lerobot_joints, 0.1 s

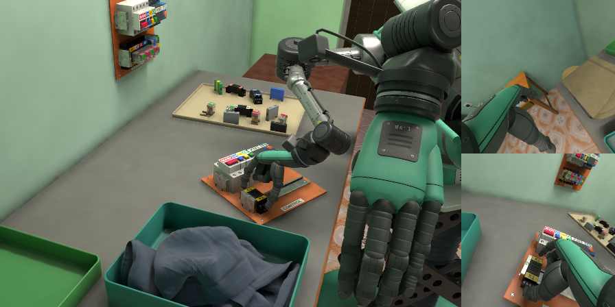R joints 101 1 -100 99 51 -109 157, 486 77 38, 34 15 -93, 56 -82 7, 49, tips 18 2 124, 14 90 125, 6 44 65, -10 42 58, -22 41 53. L joints 132 78 -82 85 55 -111 55, 471 577 326, -1 1 -100, -42 -91 -1, 96, tips 15 12 123, 21 -106 124, 4 -106 125, -13 -107 122, -28 -104 102. Torso joints 167. Base. Camera 641 903 628, -9 -86 -50, -100 8 4
{"right_j1.pos": 101.4, "right_j2.pos": 1.4, "right_j3.pos": -99.8, "right_j4.pos": 99.0, "right_j5.pos": 51.2, "right_j6.pos": -109.3, "right_j7.pos": 157.0, "right_grip.pos": 51, "right_thumb_x.pos": 17.5, "right_thumb_y.pos": 2.5, "right_thumb_z.pos": 124.4, "right_index_x.pos": 13.6, "right_index_y.pos": 89.6, "right_index_z.pos": 125.3, "right_middle_x.pos": 6.5, "right_middle_y.pos": 44.0, "right_middle_z.pos": 64.8, "right_ring_x.pos": -9.9, "right_ring_y.pos": 41.7, "right_ring_z.pos": 57.7, "right_little_x.pos": -21.7, "right_little_y.pos": 40.7, "right_little_z.pos": 52.7, "left_j1.pos": 131.9, "left_j2.pos": 77.9, "left_j3.pos": -81.9, "left_j4.pos": 85.5, "left_j5.pos": 55.2, "left_j6.pos": -110.5, "left_j7.pos": 55.0, "left_grip.pos": 100, "left_thumb_x.pos": 15.1, "left_thumb_y.pos": 12.0, "left_thumb_z.pos": 123.1, "left_index_x.pos": 21.1, "left_index_y.pos": -105.7, "left_index_z.pos": 124.2, "left_middle_x.pos": 4.0, "left_middle_y.pos": -106.2, "left_middle_z.pos": 125.3, "left_ring_x.pos": -12.5, "left_ring_y.pos": -106.9, "left_ring_z.pos": 121.6, "left_little_x.pos": -28.1, "left_little_y.pos": -104.4, "left_little_z.pos": 102.2, "t1.pos": 166.9, "forward.pos": 0.0, "left.pos": 0.0, "turn_left.pos": 0.0}

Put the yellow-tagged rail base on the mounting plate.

{"right_j1.pos": 103.7, "right_j2.pos": -1.2, "right_j3.pos": -97.2, "right_j4.pos": 91.2, "right_j5.pos": 60.8, "right_j6.pos": -110.5, "right_j7.pos": 147.9, "right_grip.pos": 57, "right_thumb_x.pos": 17.5, "right_thumb_y.pos": -0.5, "right_thumb_z.pos": 124.4, "right_index_x.pos": 13.6, "right_index_y.pos": 92.6, "right_index_z.pos": 125.3, "right_middle_x.pos": 6.5, "right_middle_y.pos": 44.0, "right_middle_z.pos": 66.2, "right_ring_x.pos": -10.0, "right_ring_y.pos": 41.7, "right_ring_z.pos": 58.6, "right_little_x.pos": -21.5, "right_little_y.pos": 40.8, "right_little_z.pos": 53.7, "left_j1.pos": 131.9, "left_j2.pos": 77.9, "left_j3.pos": -81.9, "left_j4.pos": 85.5, "left_j5.pos": 55.2, "left_j6.pos": -110.5, "left_j7.pos": 55.1, "left_grip.pos": 100, "left_thumb_x.pos": 15.1, "left_thumb_y.pos": 12.0, "left_thumb_z.pos": 123.1, "left_index_x.pos": 21.1, "left_index_y.pos": -105.7, "left_index_z.pos": 124.2, "left_middle_x.pos": 4.0, "left_middle_y.pos": -106.2, "left_middle_z.pos": 125.3, "left_ring_x.pos": -12.5, "left_ring_y.pos": -106.9, "left_ring_z.pos": 121.6, "left_little_x.pos": -28.1, "left_little_y.pos": -104.4, "left_little_z.pos": 102.2, "t1.pos": 167.2, "forward.pos": 0.0, "left.pos": 0.0, "turn_left.pos": 0.0}
